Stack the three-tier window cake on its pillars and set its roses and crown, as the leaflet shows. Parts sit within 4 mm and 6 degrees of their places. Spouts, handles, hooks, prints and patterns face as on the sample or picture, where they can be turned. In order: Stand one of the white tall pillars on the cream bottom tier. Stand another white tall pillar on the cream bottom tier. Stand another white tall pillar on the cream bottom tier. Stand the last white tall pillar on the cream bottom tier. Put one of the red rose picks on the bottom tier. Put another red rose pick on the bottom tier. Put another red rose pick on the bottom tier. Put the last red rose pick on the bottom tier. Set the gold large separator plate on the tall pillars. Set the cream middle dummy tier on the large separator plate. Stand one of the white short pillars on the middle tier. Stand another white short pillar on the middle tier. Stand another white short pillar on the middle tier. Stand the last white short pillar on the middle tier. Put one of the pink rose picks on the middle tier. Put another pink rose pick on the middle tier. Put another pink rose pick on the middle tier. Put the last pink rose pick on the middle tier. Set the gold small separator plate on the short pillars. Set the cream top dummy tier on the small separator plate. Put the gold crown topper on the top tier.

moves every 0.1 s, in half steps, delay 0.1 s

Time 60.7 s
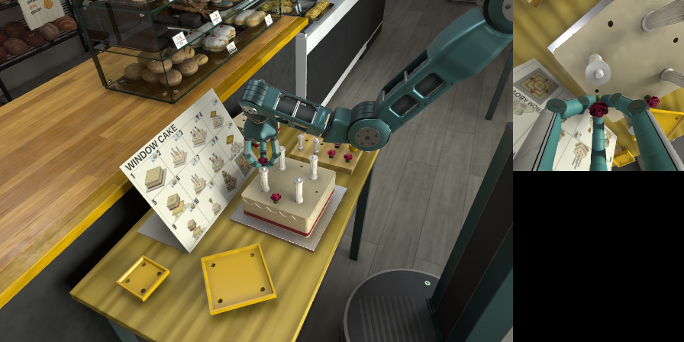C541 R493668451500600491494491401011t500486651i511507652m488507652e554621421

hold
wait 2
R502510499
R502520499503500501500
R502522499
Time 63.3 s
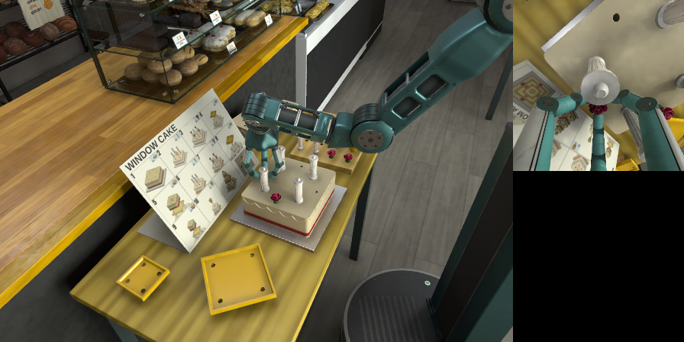C541 R493675451499600492494492400034t500475652i522513653m478513652e556622421

R500496500
R500488500
R500474500
R500458500
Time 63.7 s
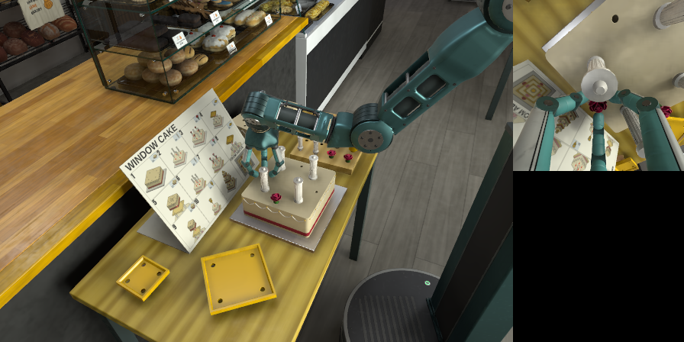C541 R493672451499600492494492400035t500474653i522513653m478513652e556622421

R505444502500498500500t500499500i501501500m499501500
R513430506500494500500
R532430514502492499500
R557440524502490499500
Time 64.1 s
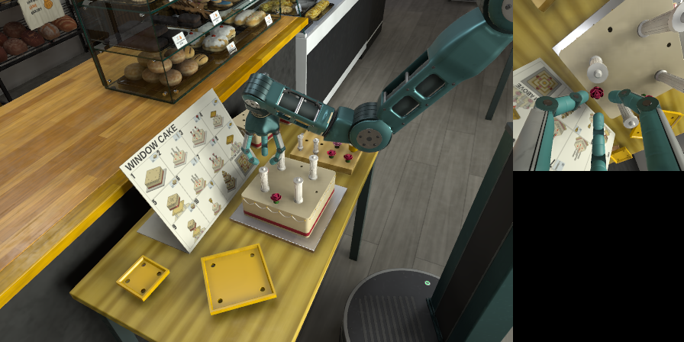C541 R496659452499600493497493400037t500473653i523513653m477513652e556622422

R578460534502490499500
R590480540502490499500
R598498544502488499500
R598510544502488499500
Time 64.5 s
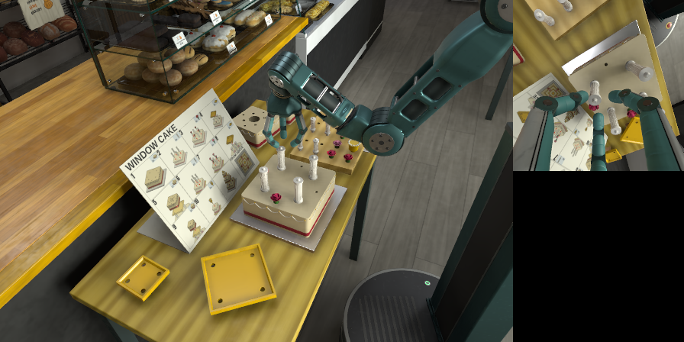C541 R514654460499600494505495400037t500473653i523513653m477513652e568628423

R598518544504488499500
R596524543504488499500
R593528541504490499500
R593534541502490499500
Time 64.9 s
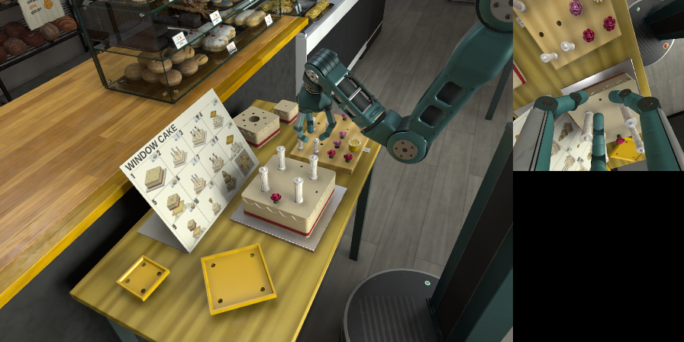C541 R534659470499600496513497401037t500473653i523513653m477513652e583634421

R590540540502488499500
R585548538504488501500
R578560534504488501500
R570574530504490499500
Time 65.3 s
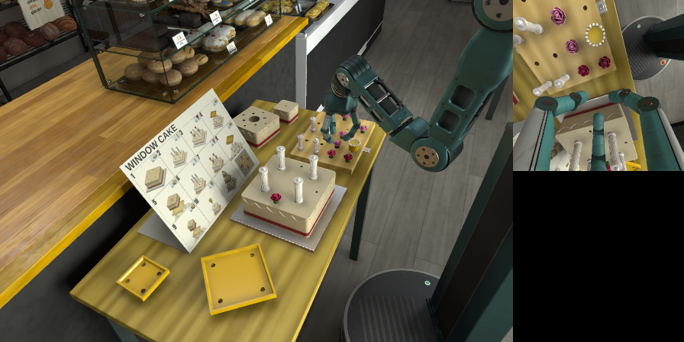C541 R552669478499600498522498402037t500473653i523513653m477513652e596636415

R553580524504490499500
R532578514504490499500
R515570505
R504560501
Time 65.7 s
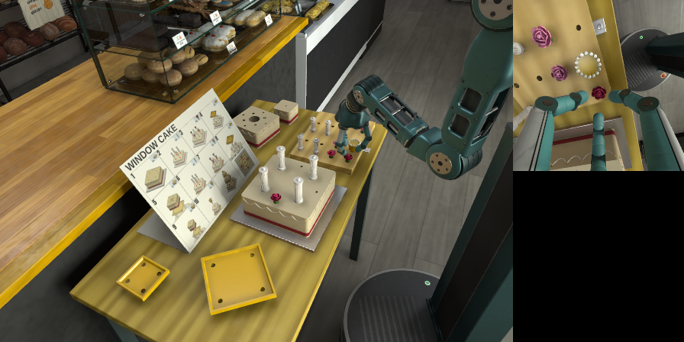C541 R560686481500600499528499404037t500473653i523513653m477513652e601637410

R500544500
R500530500
R500518500
hold
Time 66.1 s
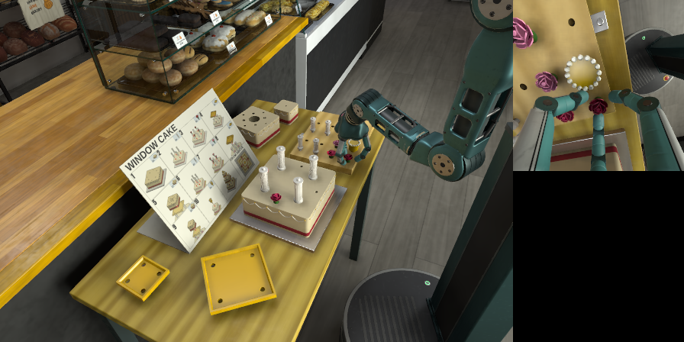C541 R560692481500600500528500404037t500473653i523513653m477513652e601637409

hold
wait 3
Rt500505500i495497500m504498500
hold
Rt500505500m504498500
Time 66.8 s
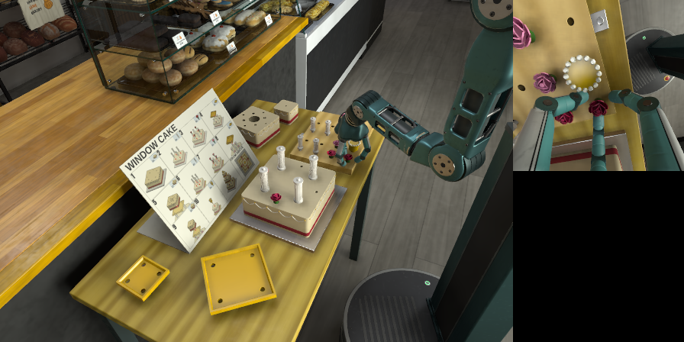C541 R560692481500600500528500404033t500476653i521512653m478513652e601637409

Rt500505500i495497500m504498500
Rt500505500i495497500m504498500
Rt500505500i495497500m504498500
Rt500505500i495497500m504497500
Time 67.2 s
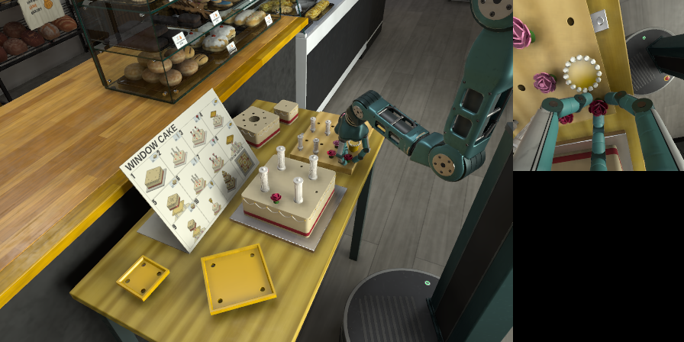C541 R560692481500600500528500404021t500482653i516509653m483510652e601637409

Rt500505500i495497500m504497500
Rt500505500i495497500m505497500
Rt500501499i498499499m501499499
Rt500503498i494497497m505497497
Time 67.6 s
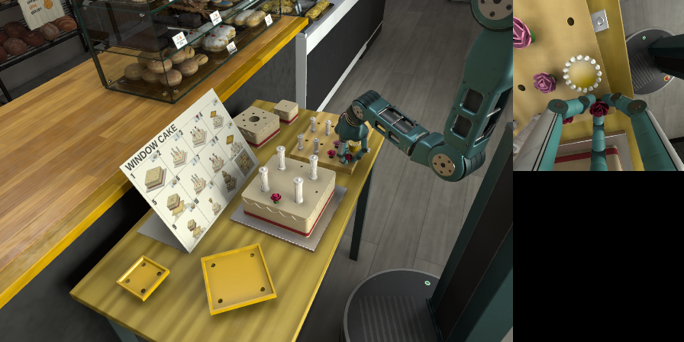C541 R560692481500600500528500404013t500486653i512507654m486508653e601637409

Rt500507496i490494494m509495494
Rt500509496i488493493m512493494
Rm511494494
R500484500
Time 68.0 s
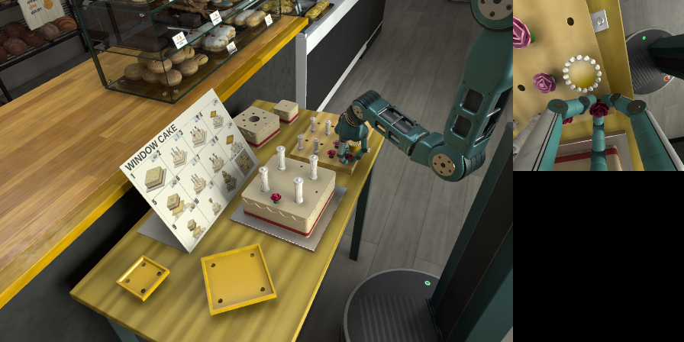C541 R560692481500600500528500404011t500487652i511506653m487508652e601637409

R500458500
R497434497500496500500
R493420492498492501500
R486414477497490499500
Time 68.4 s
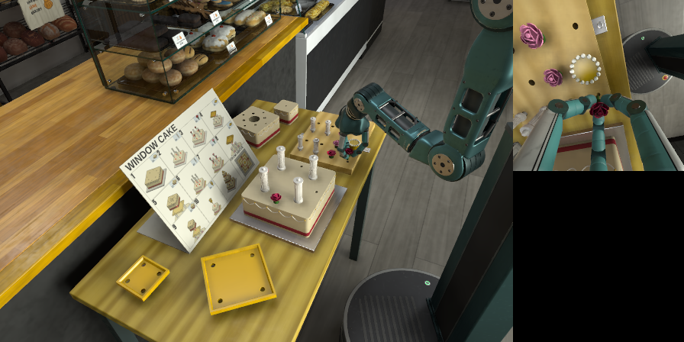C541 R560682481500600500530500404011t500487652i511506652m487508652e601637410

R476414462497488497500
R464420445497486497500
R457432432495486498500
R452446424495488498500
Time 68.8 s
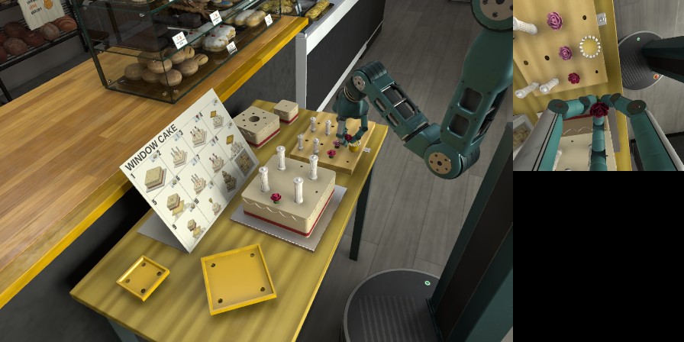C541 R553663470502600498539498408011t500487652i511506652m487508652e598637412

R448456419496488499500
R445464416496486499500
R444472414495486498500
R444482414495488498500
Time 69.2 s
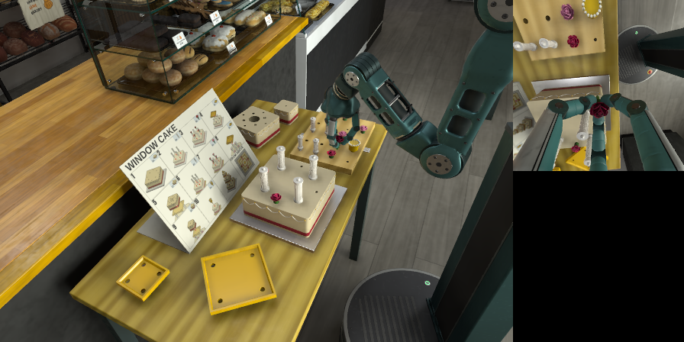C541 R543656455503600497547496412011t500488652i511506652m487508652e594636413

R443494412496488499500
R448510419496488499500
R456532431496488499500
R467548448496490499500
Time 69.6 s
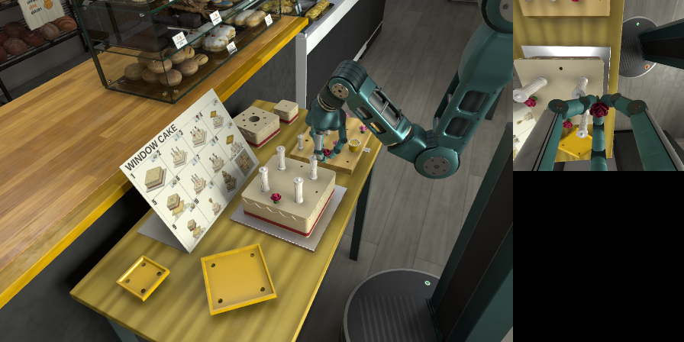C541 R531657435504600494555493417011t500488652i511506652m487508652e591636411

R481556469497492499500
R491548486498494501500
R497534497
R500518500498498501500
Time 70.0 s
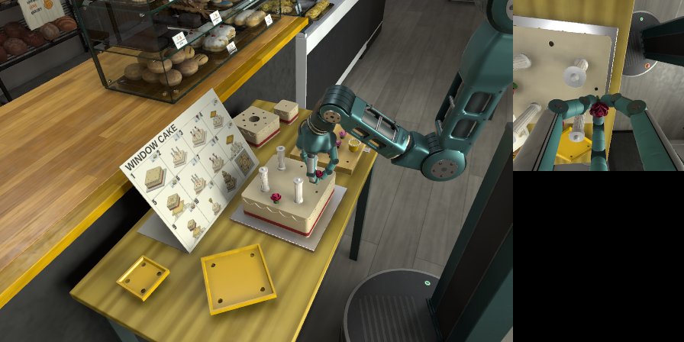C541 R528666431505600493559492419011t500488652i511506652m487508652e594636410

hold
R500502500
hold
hold
hold
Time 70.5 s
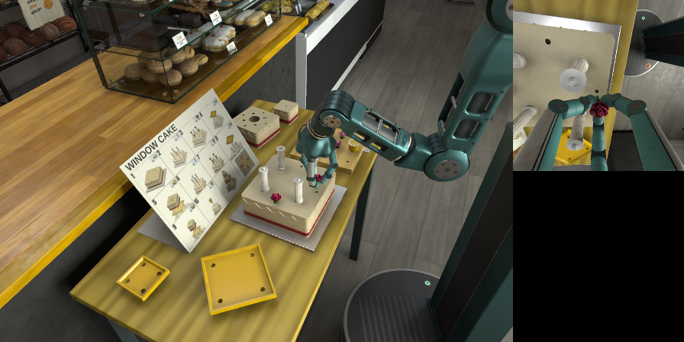C541 R528668431505600493559491420011t500488652i511506652m487508652e595636410

R501508502
R499518503502500499500
R499522503
R500520500
R500522500
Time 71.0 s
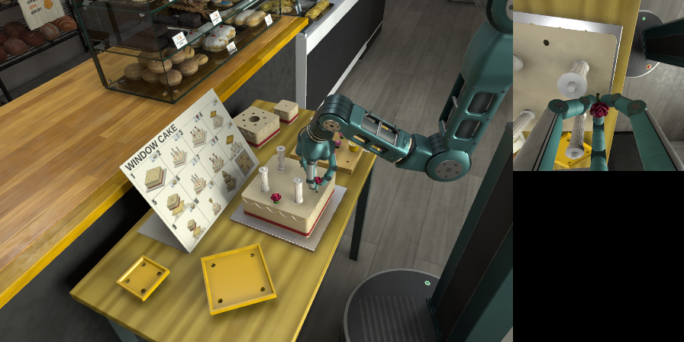C541 R528672432506600494559491420011t500488652i511506652m487508652e596637410

R500524500
R500516500
hold
R500500500
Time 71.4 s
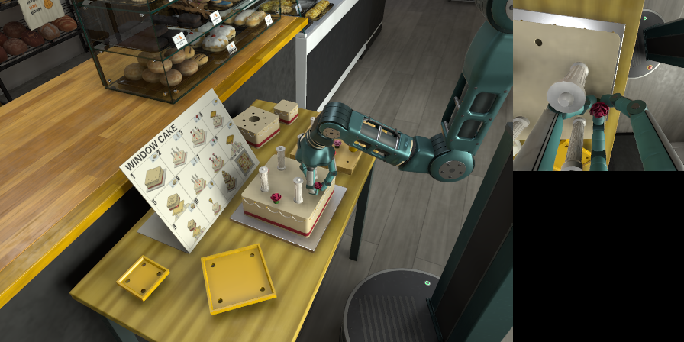C541 R528675431506600494559491420011t500488652i511506652m487508652e597637409

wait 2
Rt500503499i494497497m505497498
Rt500501500i499500500m501500500
Rt500499500i501500500m499500500
Rt500498500i501501500m499501500
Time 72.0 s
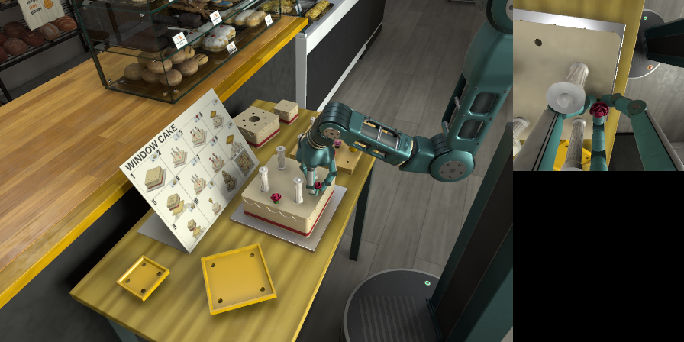C541 R528675432506600494559492420012t500487652i512507653m486508653e597637409

Rt500498499i502501499m498501499
Rt500497499i502501499m498501499
Rt500491500i508505500m493504500
Rt500490500i509505500m492504500
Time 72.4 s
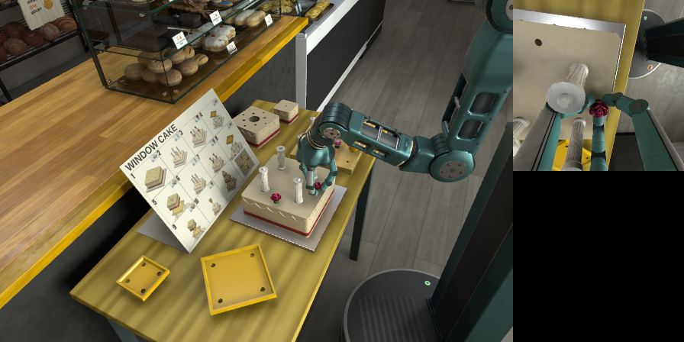C541 R528675432506600494559492420020t500482652i515509652m483510652e597637409

Rt500492501m495503501
hold
hold
hold
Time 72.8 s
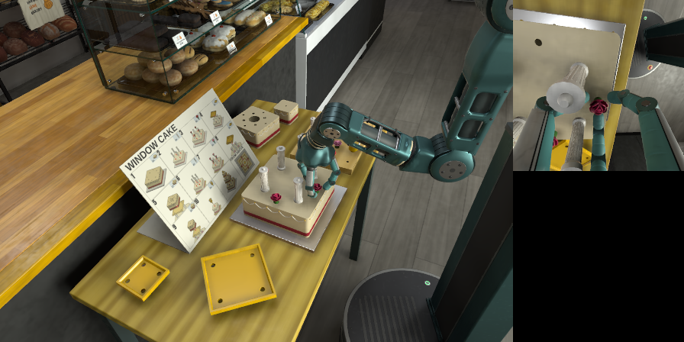C541 R528675432506600494559492420035t500474653i522513652m478513653e597637409

R500496500
R500486500
R500474500
R500460500
R501442504500502500500t500499500i501501500m499501500
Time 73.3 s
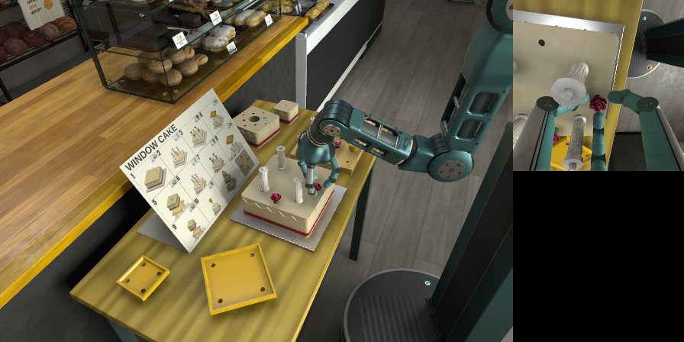C541 R528671431505600494559492420035t500474653i522513652m478513653e595637410

R503420508502506499500
R507414521502510499500
R513426538502510499500
R520456557503510501500
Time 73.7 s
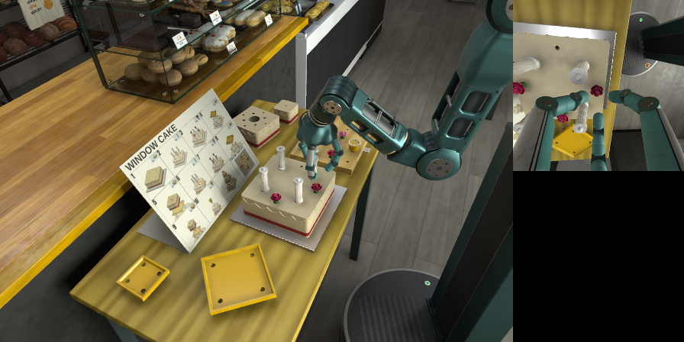C541 R529655434505600494555493417037t500473653i523513652m477513653e587635412

R525486572503510501500
R530510585503512501500
R533526594503512501500
R535536600504514501500
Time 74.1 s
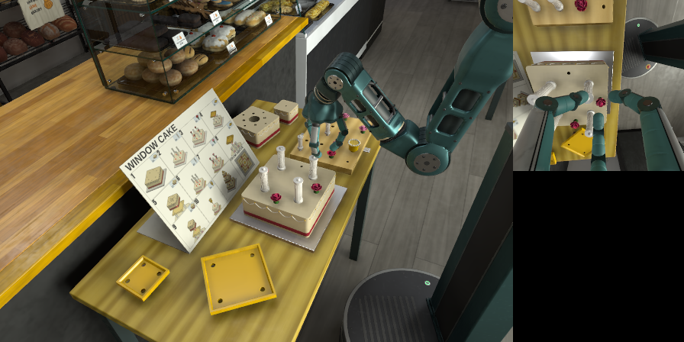C541 R536654453503600495548495412037t500473653i523513652m477514653e589635415

R535542600504514501500
R535550598504514501500
R533556594505512502500
R531564587505512502500
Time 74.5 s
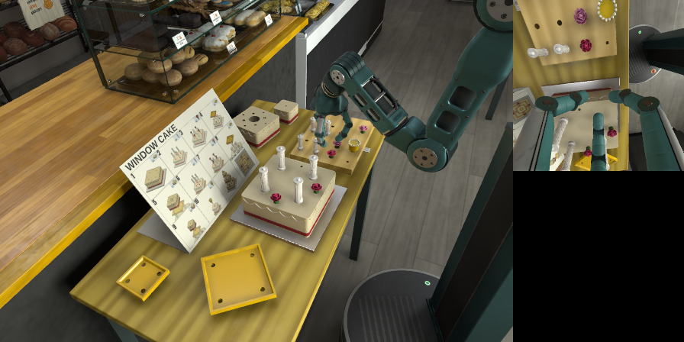C541 R543664473502600497539497408037t500473653i523513652m477514653e591636418

R527576577505514502500
R519584561505514502500
R512584540505512502500
R507576519503508501500
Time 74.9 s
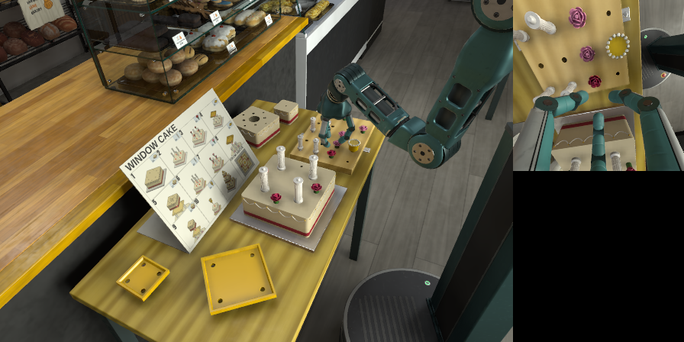C541 R547678486500600499531499405037t500473653i523513652m477514653e593636420

R502564506
R500548500
R499530498
R499518498
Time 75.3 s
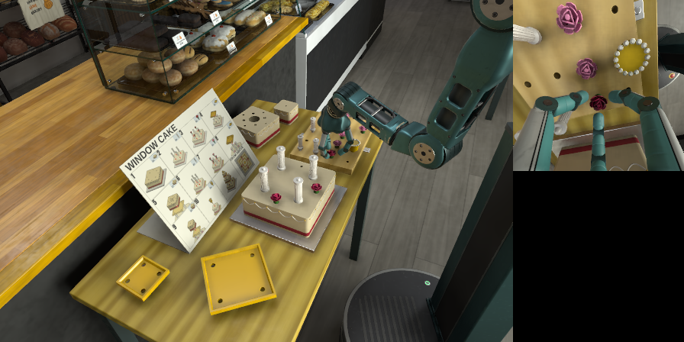C541 R548691488500600499528499404037t500473653i523513652m477514653e593636419

hold
hold
hold
hold
hold
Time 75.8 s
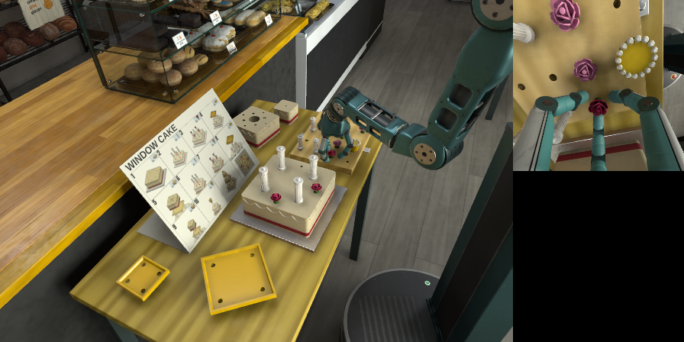C541 R548692487500600500528500404037t500473653i523513652m477514653e593636419

R501500502
Rt500503500i498499500m503498500
R501498502t500505500i496498500m505497500
Rt500505500
Rt500505500i496498500m505497500
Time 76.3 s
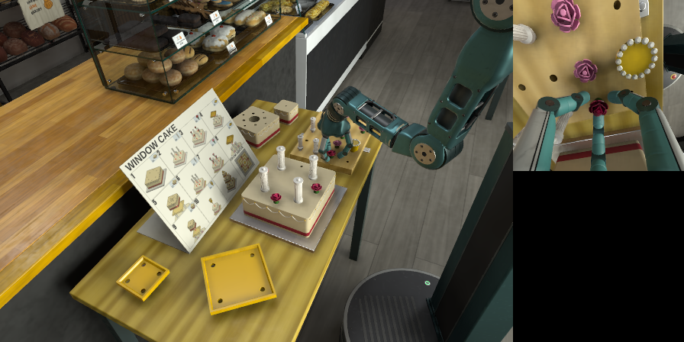C541 R548692488500600500528500404029t500478653i521512652m480511653e593636419

Rt500505500i496498500m505497500
Rt500505500i496498500m505497500
Rt500505500i496498500m505497500
Rt500505500i496498500m505497500
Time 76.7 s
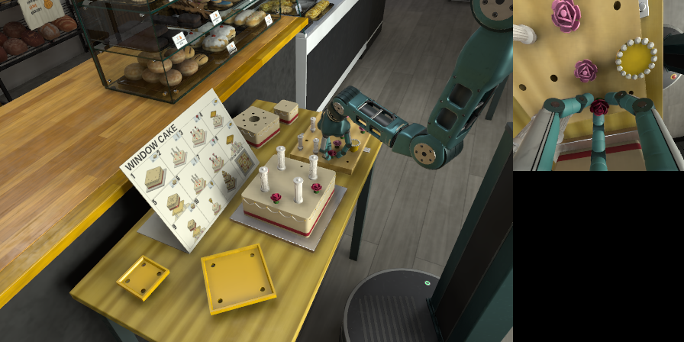C541 R548692488500600500528500404018t500483653i517510652m486508653e593636419

Rt500505500i496497500m506497499
Rt500501500i499500500m502499499
Rt500503498i495497497m506497496
R502500499502500499500t500506496i491495495m510494494
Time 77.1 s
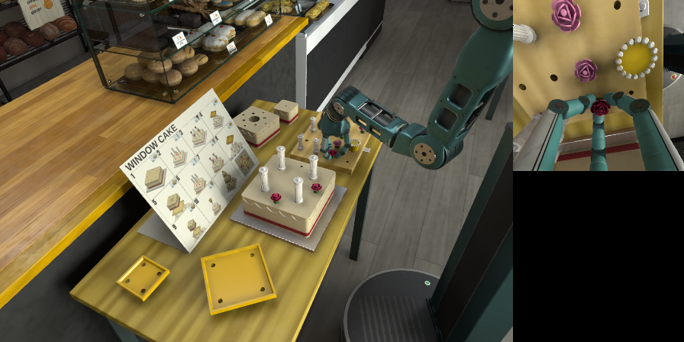C541 R548692488500600500528500404014t500486653i515509653m487507653e593636419

R502496499t500509495i489493493m512493493
R501474502i490494494
R500448500t500507497
R494430494498500501500i491495495
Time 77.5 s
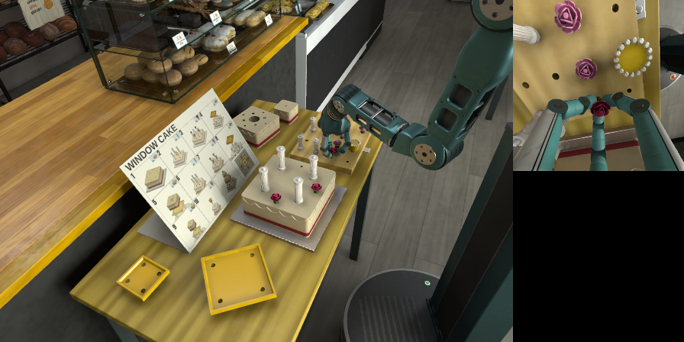C541 R548687488500600501528500404011t500488651i513508651m489507652e593636419

R483426483496500499500t500505497i492496496m509495495
R465434466496500499500t500506497i491495495m510494494
R447448446495500498500i490495495m511494494
R436462433493500498500
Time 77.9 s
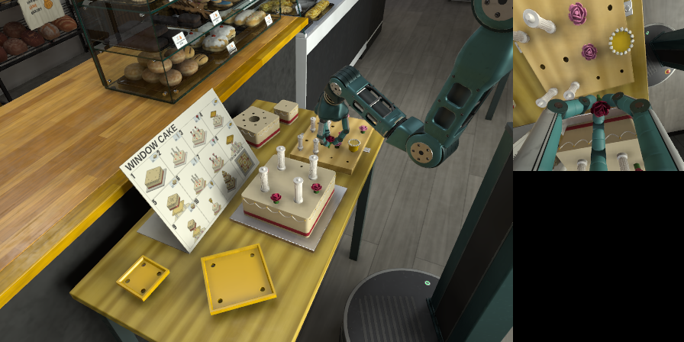C541 R541673481500600498528498404011t500488651i514508651m489507652e590635420

R432476428493500498500t500505498i492496496m509495495
R433486430493500498500t500506498i491495496m510494495
R436488433t500505498i492496497m509495496
R447490445496500499500t500504498i494497497m508496496
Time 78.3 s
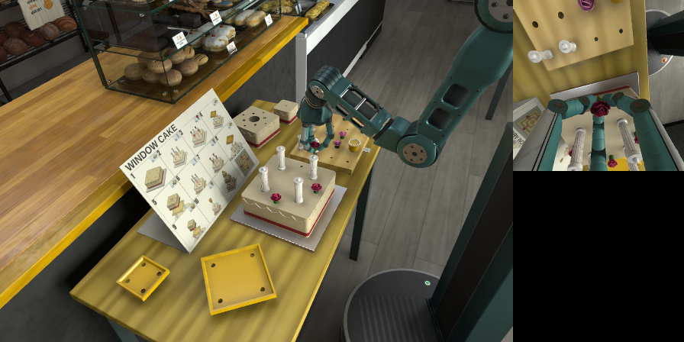C541 R527669466502600494528494404011t500488652i514508652m488507652e584634420

R458494458496500499500i493497497
R471496472
R483496481
R492498490498500501500
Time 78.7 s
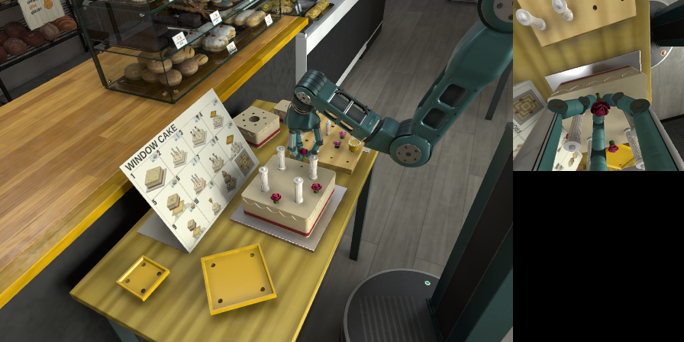C541 R521668459502600492528492404011t500487652i514508652m488507652e579633419

hold
hold
hold
hold
R499510503499500498500
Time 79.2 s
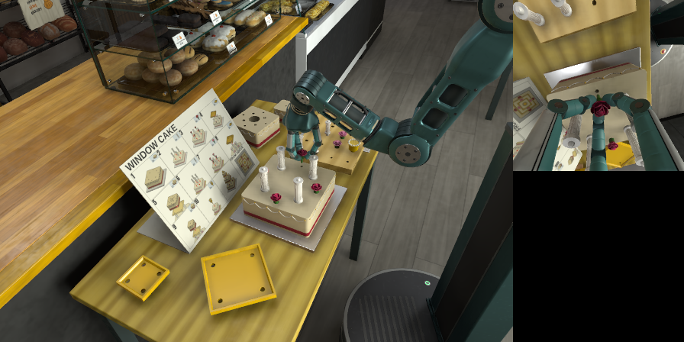C541 R520668459502600492528492404011t500487652i514508652m488507652e579633420

R497520503
R496524501
R498520501
R500522500
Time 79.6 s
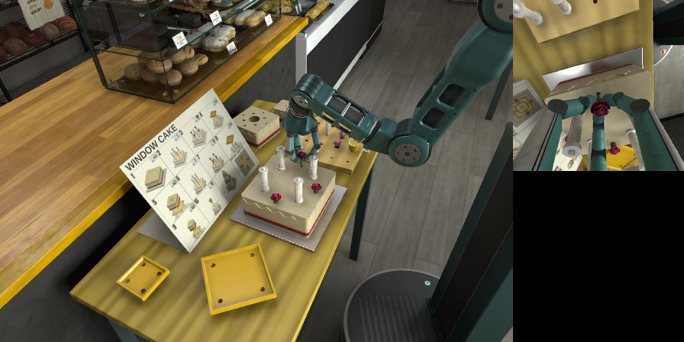C541 R520672459503600491528491404011t500487652i514508652m488507652e579633419

R502524499
R502516499
R500506500
hold
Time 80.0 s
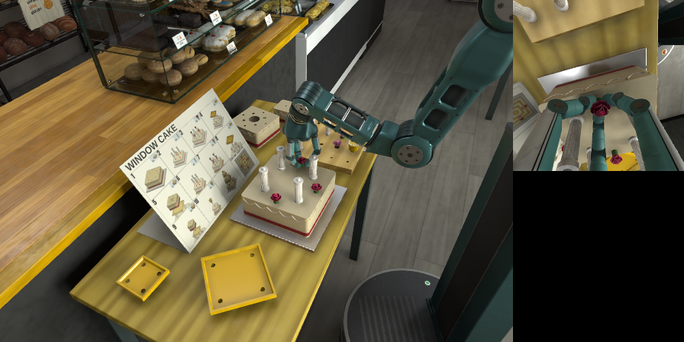C541 R520675459503600491528491404011t500487652i514508652m489507652e580633419

hold
hold
Rt500502499i496498498m504498498
Rt500500501i499500500m501500500
Rt500499500i501500500m499500500
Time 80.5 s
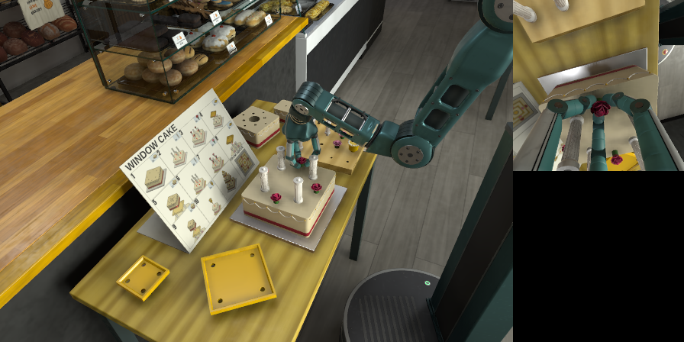C541 R520675459503600491528491404012t500487652i514508652m488507653e580633419

Rt500498500i502501500m499501500
Rt500498499m498501499
Rt500497500i502501500m497501500
Rt500491500i507504500m491505500
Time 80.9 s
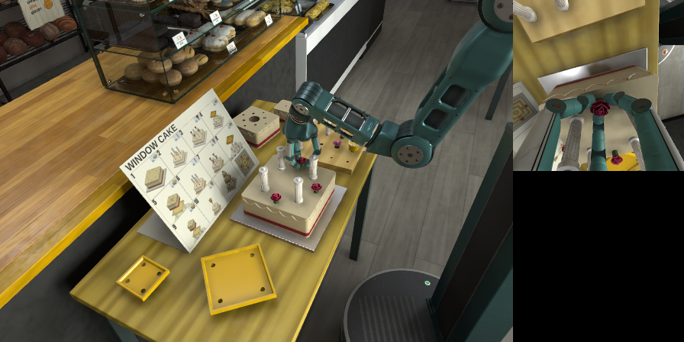C541 R520675459503600491528491404017t500484652i516509652m486508652e580633419

Rt500490500
Rt500492500m493504500
hold
hold
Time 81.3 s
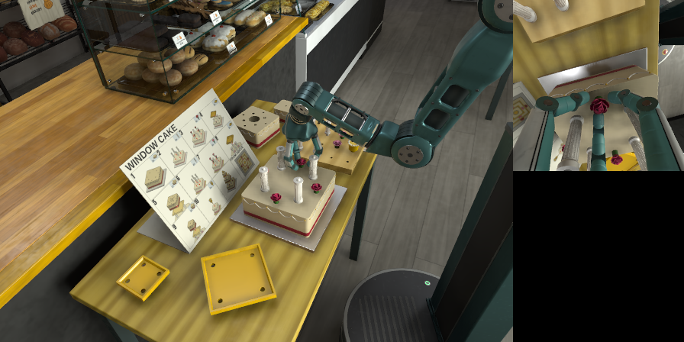C541 R520675459503600491528491404035t500474652i522513652m478513652e580633419

hold
R500494500
R500486500
R498474501
R500460500
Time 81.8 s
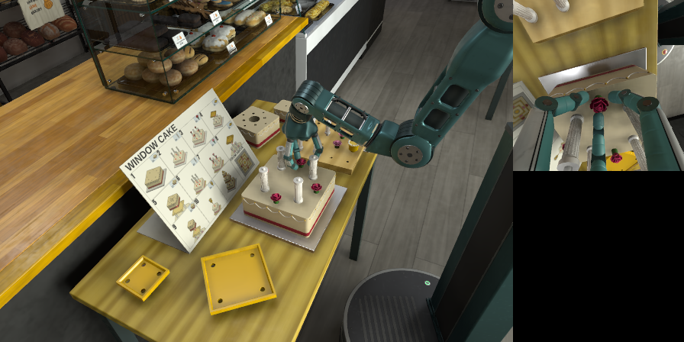C541 R520672459503600492528491404035t500474652i523513652m477513652e580633419

R499442496500494500500
R495424491500486500500
R488420477501478502500
R478426457501476502500
